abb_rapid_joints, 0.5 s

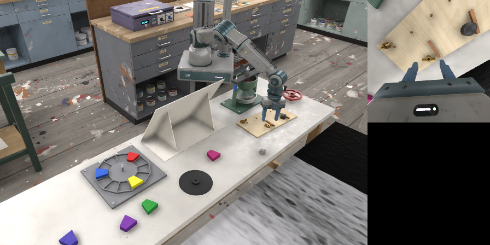R joints -22 62 35 69 -38 59 -133, 555 413 64, 1 -1 -100, -24 97 -1, 57. Torso joints 541. Base. Camera 1891 158 952, -81 -12 -58, -14 99 0
MoveAbsJ [-21.8,62.5,35.3,69.1,-37.7,59.5,-132.5], vmax, fine, tool0;
g_MoveTo 56.5;
Set_torso [540.9];
Set_base [0.0,0.0,0.0];

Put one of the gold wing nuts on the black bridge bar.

MoveAbsJ [-22.2,65.3,34.4,68.5,-38.5,57.2,-132.4], vmax, fine, tool0;
